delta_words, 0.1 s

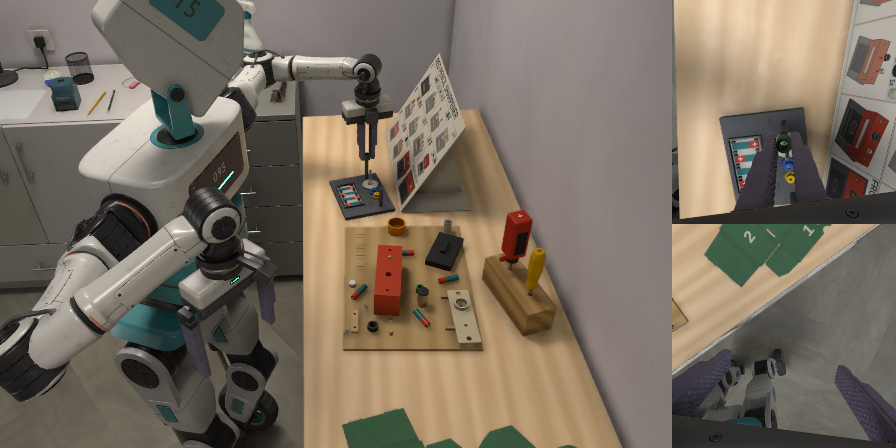R -179 792 664, 0 100 0, -65 0 -76, 128. L 62 995 1497, 0 100 -1, 96 0 28, 17. Base. Camera 1094, -2 64 77, 100 3 0

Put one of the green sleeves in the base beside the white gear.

R right 0 L down 2 away 4 tipaway 0 close 9 B500500500
